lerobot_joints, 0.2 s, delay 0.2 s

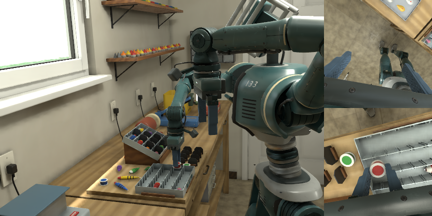R joints 93 58 -115 127 -103 71 93, 339 -221 77, 0 0 -100, 36 93 0, 31. L joints -5 127 31 122 -47 88 -137, 314 274 375, 0 0 -100, 0 -100 0, 110. Torso joints 492. Base. Camera 489 1078 603, -7 -97 -22, -100 9 -5
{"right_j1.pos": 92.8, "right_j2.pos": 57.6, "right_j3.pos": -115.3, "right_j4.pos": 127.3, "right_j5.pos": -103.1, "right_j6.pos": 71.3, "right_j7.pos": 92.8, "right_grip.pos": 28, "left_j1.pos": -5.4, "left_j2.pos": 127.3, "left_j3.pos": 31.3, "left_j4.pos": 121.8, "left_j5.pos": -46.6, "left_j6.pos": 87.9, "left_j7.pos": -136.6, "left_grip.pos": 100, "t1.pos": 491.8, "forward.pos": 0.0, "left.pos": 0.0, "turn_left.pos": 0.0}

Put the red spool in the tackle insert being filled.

{"right_j1.pos": 92.2, "right_j2.pos": 57.4, "right_j3.pos": -115.4, "right_j4.pos": 126.7, "right_j5.pos": -103.6, "right_j6.pos": 70.8, "right_j7.pos": 92.6, "right_grip.pos": 1, "left_j1.pos": -5.4, "left_j2.pos": 127.3, "left_j3.pos": 31.3, "left_j4.pos": 121.7, "left_j5.pos": -46.6, "left_j6.pos": 87.9, "left_j7.pos": -136.7, "left_grip.pos": 100, "t1.pos": 491.8, "forward.pos": 0.0, "left.pos": 0.0, "turn_left.pos": 0.0}
